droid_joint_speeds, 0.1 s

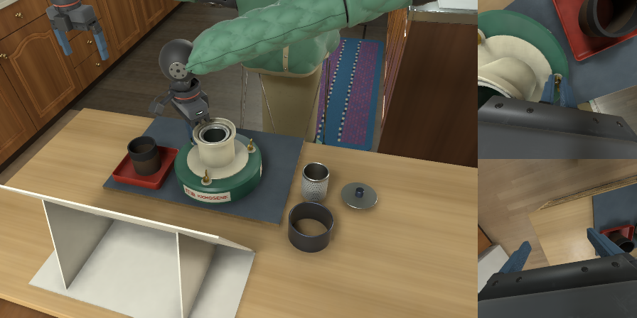R joints 124 66 -105 114 -71 99 -132, 653 -387 224, 0 0 -100, 0 100 0, 110. L joints 116 21 -114 99 -67 73 32, 752 -39 86, 0 0 -100, -61 -79 0, 12. Torso joints 514. Camera 1367 335 663, -67 -29 -68, -34 94 -6

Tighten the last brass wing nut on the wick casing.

[0.01, 0.00, 0.00, 0.00, 0.01, 0.01, 0.00, 0.00, -0.16, 0.06, 0.22, 0.00, -0.16, 0.17, -2.01, 1.00, -0.005]
